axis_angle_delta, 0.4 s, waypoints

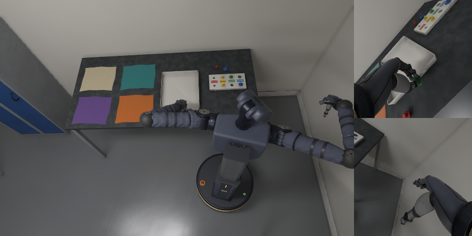R 373 -483 335, 0 0 -100, 100 0 0, 96, tips 15 -12 123, 21 106 124, 4 106 125, -13 107 122, -28 104 102. L 279 425 107, 0 0 -100, -100 0 0, 5, tips 15 -38 124, 24 -58 125, 6 -57 125, -10 -42 57, -22 -41 51. Base. Camera -574 76 1734, 42 21 -88, 27 -96 -9

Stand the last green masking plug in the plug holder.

right position: 0.0 0.1 0.0
left position: 3.6 -3.2 0.2; rotation: 0.01 0.01 -1.00 3.8; gripper: 0.0; thumb: 0.2 -1.3 -0.5; index: -0.1 0.8 -0.2; middle: 0.0 0.5 -0.2; ring: 0.0 -0.1 -0.1; little: 0.0 0.0 0.0
base: 0.0 0.0 0.0
